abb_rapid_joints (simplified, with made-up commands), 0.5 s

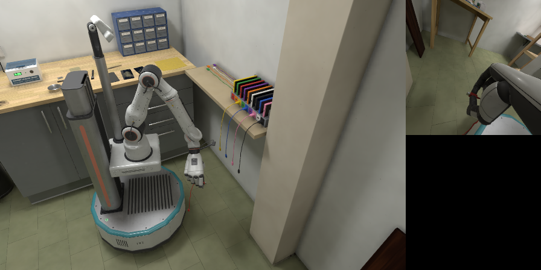R joints 14 17 140 -86 49 145, 411 -239 539, 14 -9 -99, -26 -96 6, 0, tips 24 53 155, 26 77 157, 9 64 89, -15 61 80, -31 59 72. Torso joints 229. Base. Camera 238 -1279 1728, 13 78 -61, 98 -18 -1
MoveAbsJ [13.9,16.7,139.8,-86.2,49.5,145.4], v10, fine, tool0;
g_MoveTo 0.0;
Set_thumb [23.7,52.8,154.5];
Set_index [26.2,77.2,157.1];
Set_middle [8.9,64.2,89.0];
Set_ring [-14.7,61.0,79.7];
Set_little [-31.1,59.0,72.1];
Set_torso [228.9];
Set_base [0.0,0.0,0.0];

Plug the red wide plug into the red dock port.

MoveAbsJ [13.9,17.5,139.7,-86.8,49.3,146.5], v150, fine, tool0;
Set_thumb [26.9,67.1,147.3];
Set_index [29.2,63.5,149.4];
Set_middle [8.9,64.3,89.0];
Set_ring [-15.0,61.4,79.3];
Set_little [-30.4,59.0,72.1];
Set_torso [280.5];
Set_base [-0.1,0.0,0.0];
